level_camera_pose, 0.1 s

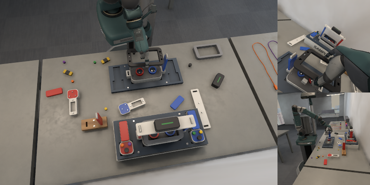R 46 627 444, 18 98 2, 14 0 -99, 59, tips 15 -3 124, 15 99 125, 6 45 63. Base. Camera 826, 3 92 39, 100 -3 0
R511657361518598502514500401059t500500500i500500500m500500500 B500500500

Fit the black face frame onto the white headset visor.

R514669364518598503517500402044t501518501i501480502
